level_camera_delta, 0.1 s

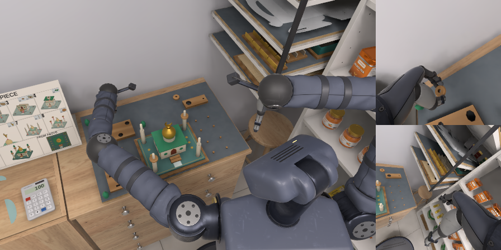R 234 633 536, 0 100 0, 47 0 88, 96, tips 15 -12 123, 21 106 124, 4 106 125, -13 107 122, -28 104 102. L -321 999 871, 1 100 -2, 45 -2 -89, 24, tips 15 -26 124, 24 -63 126, 6 -67 125, -10 -40 59, -21 -39 54. Base. Camera 1077, 2 79 61, 100 -2 0

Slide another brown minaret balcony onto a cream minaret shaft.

R500500499500500500500 L509477470500519499485t501491498i499505499m500505499r500500499l500499498 B500500500
